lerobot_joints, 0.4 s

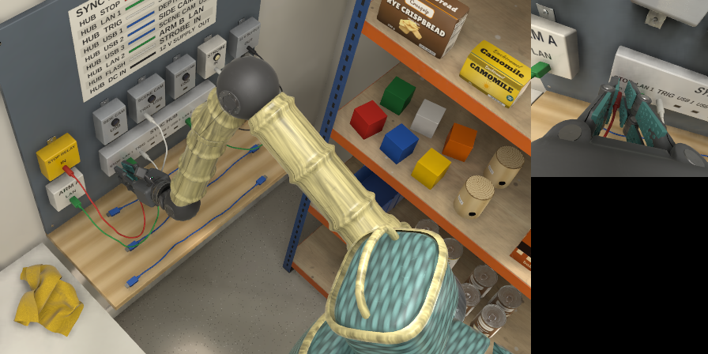R joints 119 1 6 110 7 57 -8, 862 -181 173, 91 -3 -42, -3 -100 0, 13. Torso joints 784. Base. Camera 41 466 1696, 30 -48 -82, -76 -65 11
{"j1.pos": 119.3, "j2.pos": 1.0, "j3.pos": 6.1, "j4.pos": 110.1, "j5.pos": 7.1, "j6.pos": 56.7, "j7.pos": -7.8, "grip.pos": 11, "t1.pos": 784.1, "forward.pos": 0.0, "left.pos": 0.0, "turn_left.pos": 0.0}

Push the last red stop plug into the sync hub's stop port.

{"j1.pos": 118.2, "j2.pos": 0.9, "j3.pos": 5.9, "j4.pos": 107.2, "j5.pos": 7.1, "j6.pos": 56.0, "j7.pos": -7.9, "grip.pos": 6, "t1.pos": 784.1, "forward.pos": 0.0, "left.pos": 0.0, "turn_left.pos": 0.0}
